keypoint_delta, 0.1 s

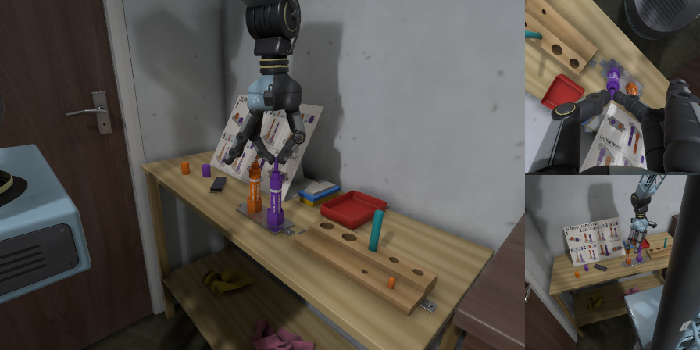R 33 193 627, 5 100 1, -98 4 20, 2, tips 0 -15 175, 30 103 173, 0 11 177, -30 99 175. Camera 1179, 0 36 93, 100 -1 0

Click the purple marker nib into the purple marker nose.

R499506501497500501505500499t500522489i500505497m500468482r500500500
